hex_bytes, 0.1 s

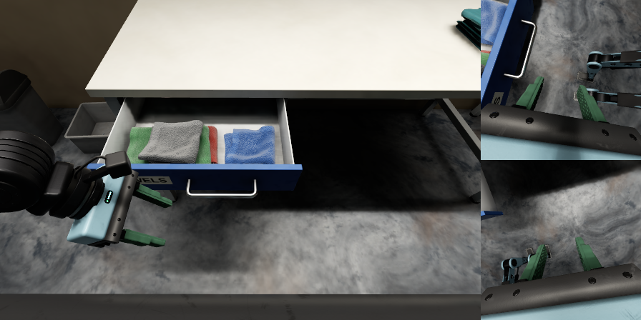R 414 230 151, 0 99 17, 100 0 0, 51. L -140 389 133, 57 82 0, 0 0 -100, 59. Base. Head 0 56. Camera 1201, 0 83 56, 100 0 0

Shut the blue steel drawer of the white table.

80080080080080080089583C7DA83681778F8117ED800800800800800
